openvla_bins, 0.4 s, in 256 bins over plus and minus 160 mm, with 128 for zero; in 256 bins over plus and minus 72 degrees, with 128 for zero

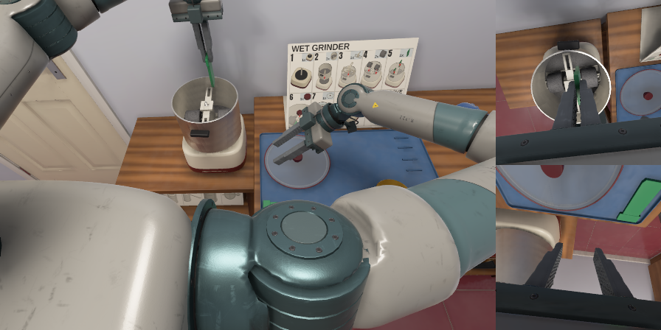R 90 -40 764, -63 42 65, -2 83 -56, 56. L -122 -329 780, 7 55 83, 100 -3 -6, 7. Base. Camera 767, -6 -55 -83

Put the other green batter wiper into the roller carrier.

133 199 132 127 165 103 111 118 135 157 128 128 128 1 128 128 128
